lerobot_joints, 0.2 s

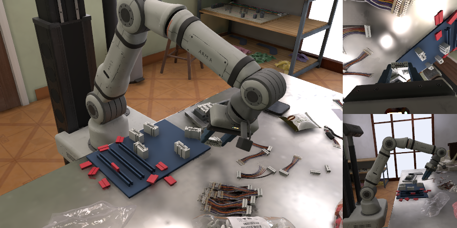R joints 0 24 85 4 101 -138, 507 15 798, -51 7 -86, -59 -75 29, 43. Torso joints 158. Camera 871 -530 1271, -58 62 -52, 72 69 1
{"j1.pos": 0.0, "j2.pos": 24.5, "j3.pos": 85.1, "j4.pos": 4.0, "j5.pos": 101.4, "j6.pos": -138.3, "grip.pos": 39, "t1.pos": 158.4}

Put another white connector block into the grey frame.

{"j1.pos": -5.2, "j2.pos": 19.4, "j3.pos": 90.4, "j4.pos": -7.0, "j5.pos": 94.9, "j6.pos": -120.9, "grip.pos": 30, "t1.pos": 158.4}
